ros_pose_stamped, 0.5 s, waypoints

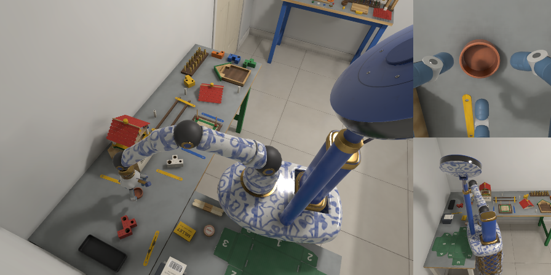R 611 103 61, 0 1 -100, 63 78 0, 68, tips 0 -42 144, 37 21 144, -36 21 144. Base. Camera 212 563 1183, 9 -59 -80, -98 -19 3
pose: {position: {x: 0.6110, y: 0.1034, z: 0.0614}, orientation: {x: -0.335, y: -0.942, z: -0.004, w: 0.003}}
gripper: {position: 0.0681}
thumb: {thumb_x: 0.0000, thumb_y: -0.0421, thumb_z: 0.1440}
index: {index_x: 0.0366, index_y: 0.0208, index_z: 0.1443}
middle: {middle_x: -0.0365, middle_y: 0.0207, middle_z: 0.1442}
base: {forward: 0.0000, left: 0.0000, turn_left: 0.000}

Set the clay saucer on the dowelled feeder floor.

pose: {position: {x: 0.6110, y: 0.1011, z: 0.0114}, orientation: {x: -0.335, y: -0.942, z: -0.004, w: 0.003}}
gripper: {position: 0.0684}
thumb: {thumb_x: 0.0000, thumb_y: -0.0420, thumb_z: 0.1438}
index: {index_x: 0.0368, index_y: 0.0205, index_z: 0.1440}
middle: {middle_x: -0.0360, middle_y: 0.0202, middle_z: 0.1438}
base: {forward: 0.0000, left: 0.0001, turn_left: 0.000}
